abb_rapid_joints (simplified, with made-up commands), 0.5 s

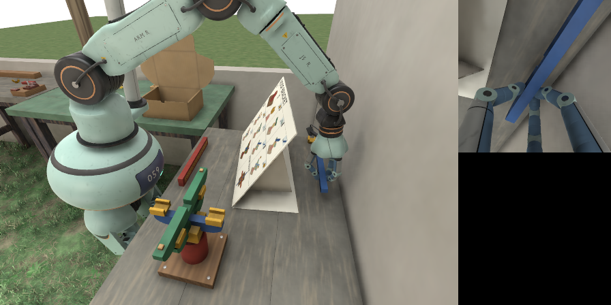R joints -9 53 78 -4 37 9, 621 95 63, 14 0 -99, 99 4 14, 9, tips 0 -25 146, 5 3 145, -6 3 144. Torso joints 314. Base. Camera 477 -486 527, -22 79 -57, 97 25 -3
MoveAbsJ [-9.1,52.6,78.2,-3.5,36.8,9.3], v10, fine, tool0;
g_MoveTo 8.8;
Set_thumb [0.0,-25.0,146.2];
Set_index [4.7,3.4,145.0];
Set_middle [-5.7,3.2,144.2];
Set_torso [313.8];
Set_base [0.0,0.0,0.0];

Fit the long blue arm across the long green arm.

MoveAbsJ [-10.8,48.0,78.7,-3.1,41.0,7.3], v80, fine, tool0;
g_MoveTo 12.5;
Set_thumb [0.0,-3.9,136.6];
Set_index [-17.6,-10.7,126.1];
Set_middle [15.8,-9.8,127.3];
Set_base [0.0,-0.1,0.0];
